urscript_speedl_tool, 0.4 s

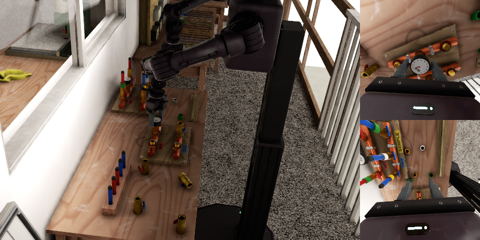R 8 842 1921, 0 100 0, 100 0 -10, 46. L -49 974 1607, 0 100 0, 54 0 84, 60. Base. Camera 1097, 3 51 86, 100 -6 0

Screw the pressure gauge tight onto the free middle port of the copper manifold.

speedl(in_tool([0.000, 0.000, 0.000, 0.00, 0.00, 0.00]), a=5) # right
rq_move(148) # right
speedl(in_tool([0.000, 0.000, -0.002, 0.01, 0.01, -2.20]), a=5) # left
rq_move(117) # left
set_base([0.000, 0.000, 0.000])
